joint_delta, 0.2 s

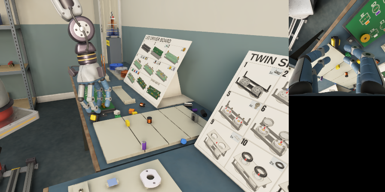R joints 61 15 141 -16 18 -44, 462 -334 64, -1 -15 -99, 100 -4 -1, 37, tips 18 -26 147, 18 26 147, -18 26 147, -18 -26 147. Torso joints 361. Base. Camera -45 -692 339, 87 32 -37, 35 -94 0

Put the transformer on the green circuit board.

R495503494486514519499t500500500i500499500m500499500r500500500
